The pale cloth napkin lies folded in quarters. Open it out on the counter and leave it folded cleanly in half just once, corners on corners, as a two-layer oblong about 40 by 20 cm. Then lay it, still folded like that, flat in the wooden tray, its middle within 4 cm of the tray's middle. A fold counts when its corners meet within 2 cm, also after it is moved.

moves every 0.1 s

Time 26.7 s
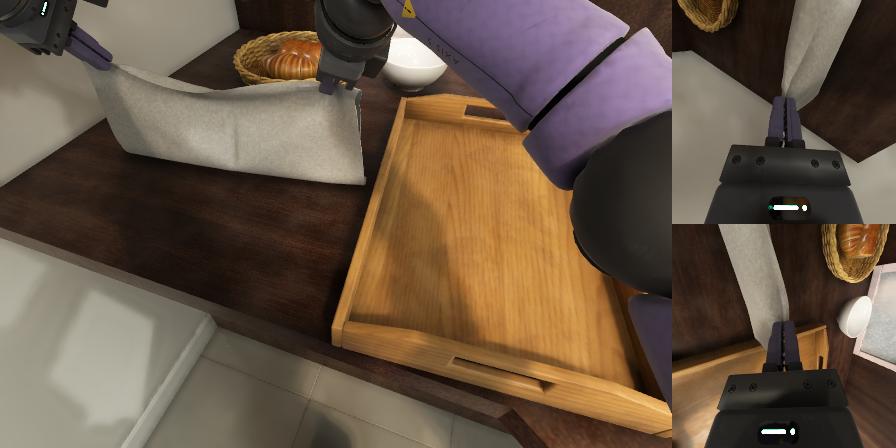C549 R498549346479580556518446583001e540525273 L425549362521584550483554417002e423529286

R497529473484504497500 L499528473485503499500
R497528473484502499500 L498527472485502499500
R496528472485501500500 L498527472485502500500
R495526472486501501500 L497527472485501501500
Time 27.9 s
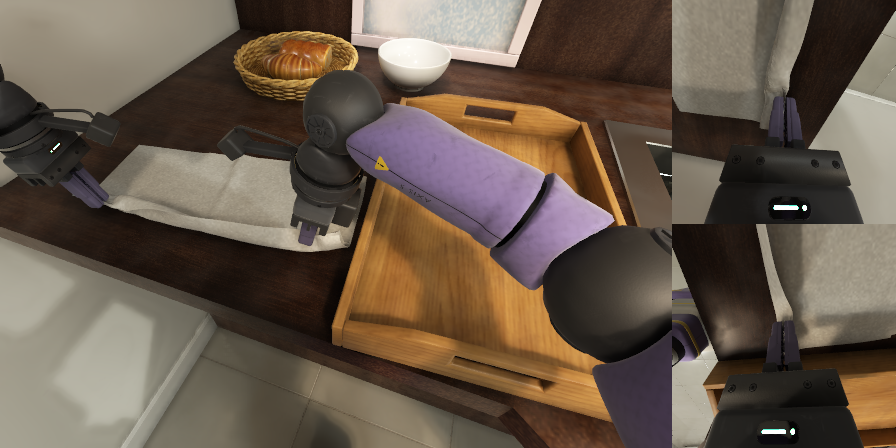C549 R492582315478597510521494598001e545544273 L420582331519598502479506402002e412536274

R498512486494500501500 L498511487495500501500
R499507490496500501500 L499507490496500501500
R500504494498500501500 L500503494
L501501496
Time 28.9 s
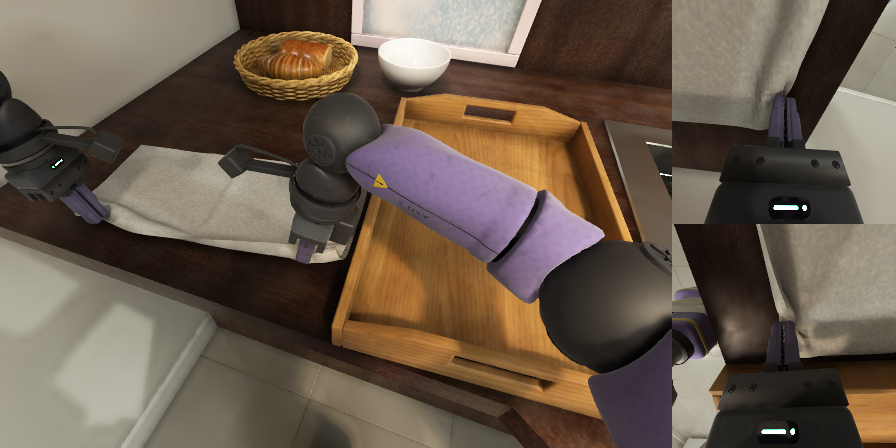C549 R491585312476597506521500598001e545546273 L419585328518598497479501402002e412536272

R499500489 L500500496
R498500487 L500499495
R498499488 L500500495
R499499491499500500500 L501500496
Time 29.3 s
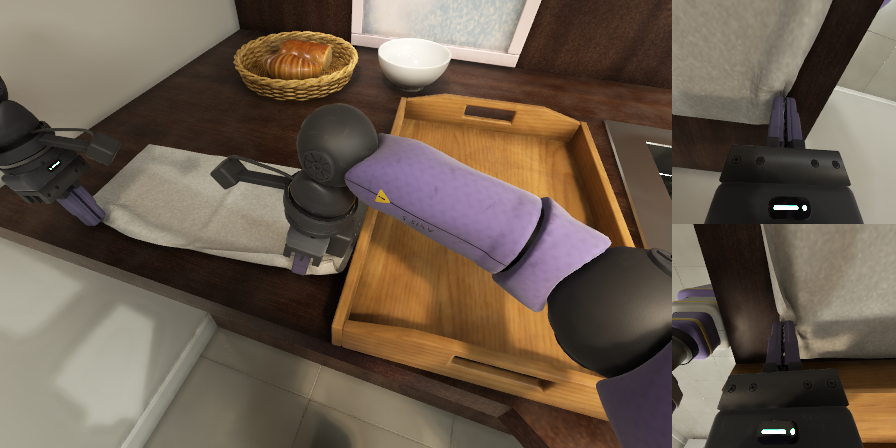C549 R490585308476597506521499598001e547547272 L419585327517598497479501402002e411536271

L501499497499500500500
hold
hold
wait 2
R501499499
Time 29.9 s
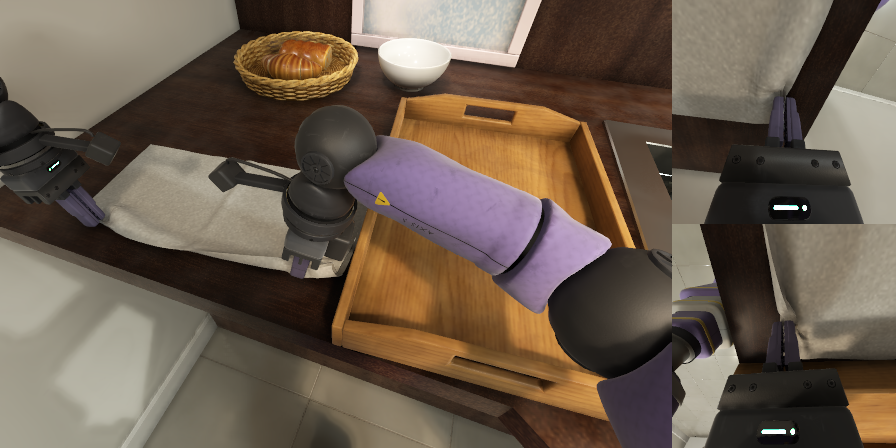C549 R490585307477597505521500598001e547548272 L419585327518598496479500402002e411536272

R501499500
hold
R500499499
hold
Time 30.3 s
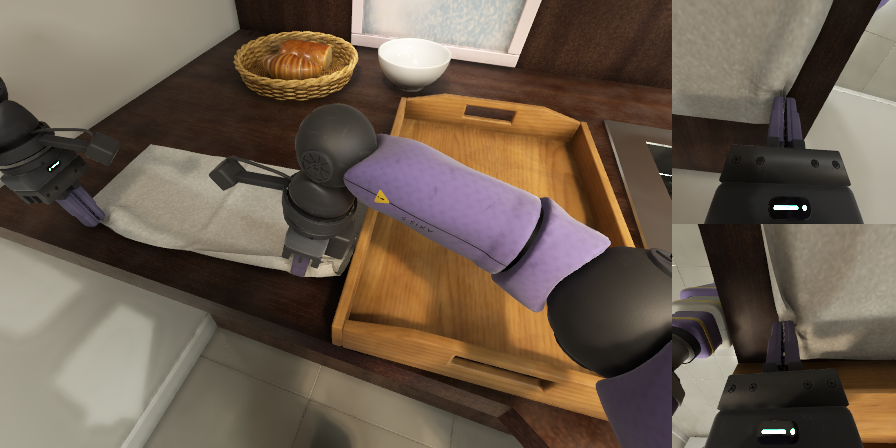C549 R490585307476597505521500598001e547547272 L419585327518598496479500402002e411536272

hold
R501495499501501500500 L501496499501501501500
R502490501502501500500 L500491500503502501500
R502484503504502501500 L500484502504502502500
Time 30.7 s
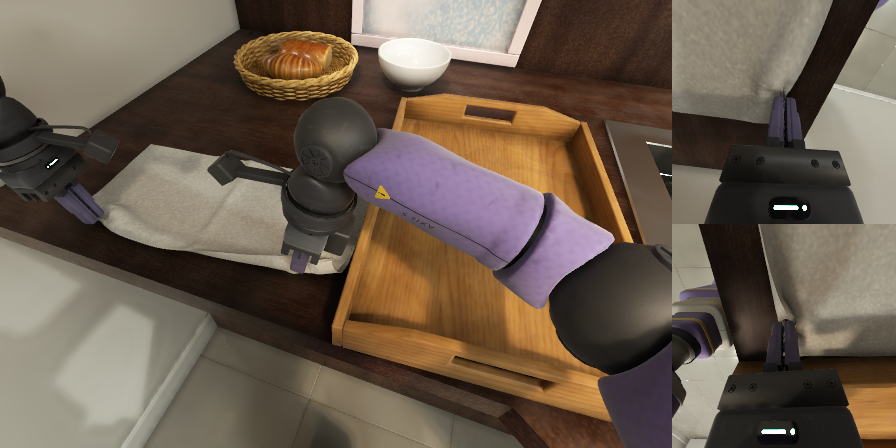C549 R490583308477597507522499597001e547546273 L419584327517599498478502402002e411535271

R502479504505503501500 L501479505505502503500
R503474508506502500500 L502474508507502502500
R503471511507502500500 L502471511508502501500
R504468516508501499500 L503469516508502500500
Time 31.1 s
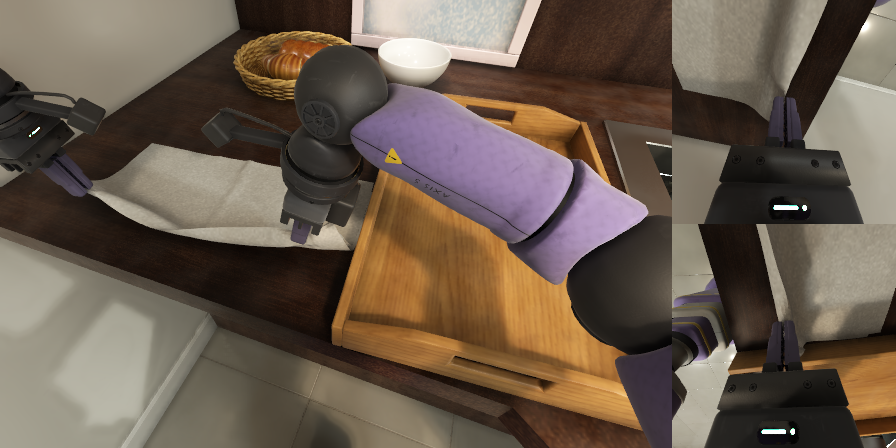C549 R491572312476596516526490596001e548540274 L419573331514599507475511404002e411534272

R505467520508501498500 L505467520508501499500
R505467522509500498500 L506466522509500498500
R506467522510500499500 L506467523509499498500
R507468524511500499500 L506469524511499499500
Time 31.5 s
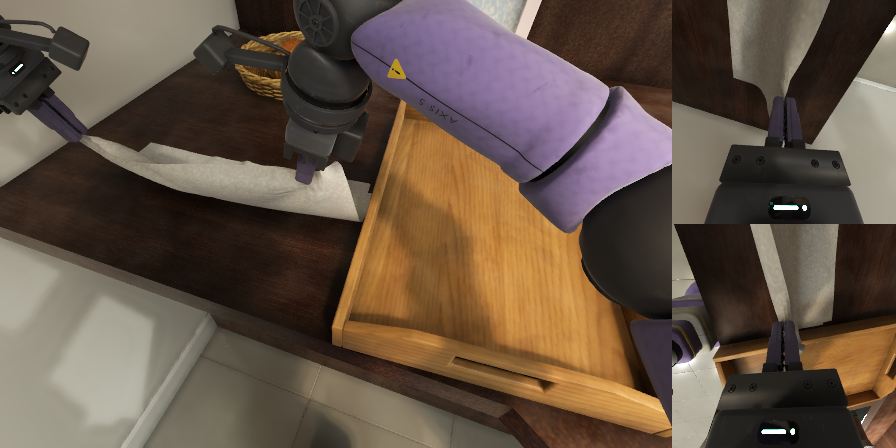C549 R493557322479594528526477594001e545530274 L421558342517597519475523406002e416533279

R507471526512499499500 L507471526513499499500
R507474527513499499500 L506474528515499499500
R507476528514498500500 L506476529517498500500
R508476528515498500500 L506476530518498500500
